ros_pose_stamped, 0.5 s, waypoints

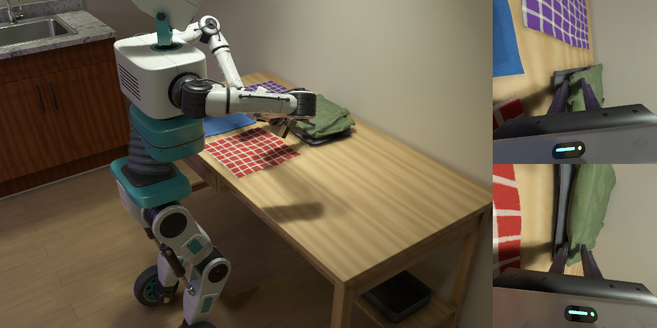R 588 -88 853, 85 3 -53, 53 1 85, 31. L 583 109 852, 83 19 -52, 53 2 85, 31. Base. Camera -517 -1447 1771, 44 73 -53, 85 -53 -2
right_pose: {position: {x: 0.5877, y: -0.0879, z: 0.8527}, orientation: {x: 0.611, y: 0.626, z: 0.352, w: 0.333}}
right_gripper: {position: 0.0310}
left_pose: {position: {x: 0.5833, y: 0.1091, z: 0.8518}, orientation: {x: 0.578, y: 0.653, z: 0.399, w: 0.284}}
left_gripper: {position: 0.0308}
base: {forward: 0.0000, left: 0.0000, turn_left: 0.000}

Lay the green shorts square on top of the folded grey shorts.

right_pose: {position: {x: 0.5681, y: -0.0883, z: 0.8594}, orientation: {x: 0.611, y: 0.626, z: 0.352, w: 0.333}}
left_pose: {position: {x: 0.5637, y: 0.1090, z: 0.8590}, orientation: {x: 0.578, y: 0.653, z: 0.399, w: 0.284}}
left_gripper: {position: 0.0310}
base: {forward: -0.0001, left: 0.0000, turn_left: 0.000}
